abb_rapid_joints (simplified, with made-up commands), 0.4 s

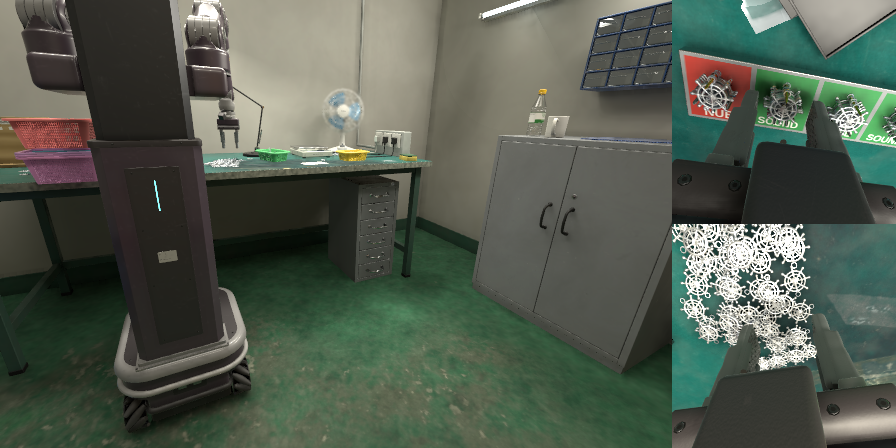R joints 14 55 18 89 0 18 0, 457 -291 836, -1 0 -100, -24 -97 0, 50. L joints -19 71 14 66 0 30 18, 508 33 792, -1 0 -100, -1 -100 0, 46. Torso joints 780. Base. Camera -1108 -65 963, 84 -43 -32, -45 -89 2
T_ROB_R: MoveAbsJ [14.3,55.0,17.9,89.0,0.0,18.3,-0.2], v10, fine, tool0;
T_ROB_R: g_MoveTo 49.7;
T_ROB_L: MoveAbsJ [-19.1,70.8,14.1,65.5,0.3,30.2,18.5], v10, fine, tool0;
T_ROB_L: g_MoveTo 46.0;
Set_torso [779.9];
Set_base [0.0,0.0,0.0];

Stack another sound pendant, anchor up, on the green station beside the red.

T_ROB_L: MoveAbsJ [-19.1,69.7,14.3,66.4,0.3,30.3,18.5], v20, fine, tool0;
T_ROB_L: g_MoveTo 51.0;
Set_base [-0.1,-0.2,0.0];
